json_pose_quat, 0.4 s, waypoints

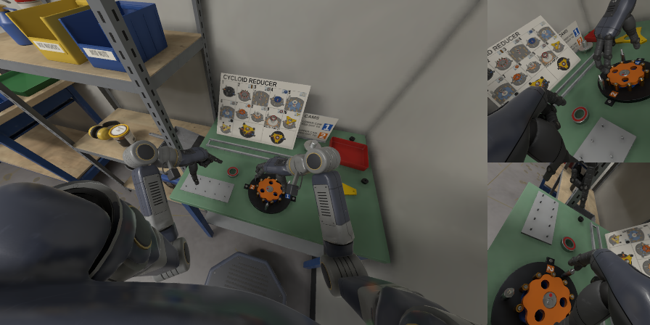R 427 6 96, 0 -1 -100, 32 95 -1, 96, tips 15 -12 123, 23 105 124, 6 105 126, -10 40 66, -22 39 59. L 388 239 127, 4 -26 -97, -86 48 -17, 72, tips 15 13 123, 15 -105 124, 6 -43 74, -10 -40 66, -21 -39 60. Base. Head 16 54. Camera 103 21 643, 56 16 -81, 28 -96 0
{"right": {"position": [0.427, 0.006, 0.096], "rotation": [0.002, 0.160, 0.987, -0.004], "gripper": 0.096, "thumb": [0.015, -0.012, 0.123], "index": [0.023, 0.105, 0.124], "middle": [0.006, 0.105, 0.126], "ring": [-0.010, 0.040, 0.066], "little": [-0.022, 0.039, 0.059]}, "left": {"position": [0.388, 0.239, 0.127], "rotation": [0.045, 0.494, -0.859, 0.124], "gripper": 0.072, "thumb": [0.015, 0.013, 0.123], "index": [0.015, -0.105, 0.124], "middle": [0.006, -0.043, 0.074], "ring": [-0.010, -0.040, 0.066], "little": [-0.021, -0.039, 0.060]}, "base": [0.000, 0.000, 0.000], "head": [0.279, 0.941]}

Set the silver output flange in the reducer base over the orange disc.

{"right": {"position": [0.434, 0.002, 0.103], "rotation": [0.002, 0.173, 0.985, -0.004], "thumb": [0.015, -0.006, 0.125], "index": [0.023, 0.102, 0.125], "middle": [0.006, 0.104, 0.126], "little": [-0.021, 0.039, 0.059]}, "left": {"index": [0.015, -0.106, 0.124], "little": [-0.021, -0.039, 0.059]}}
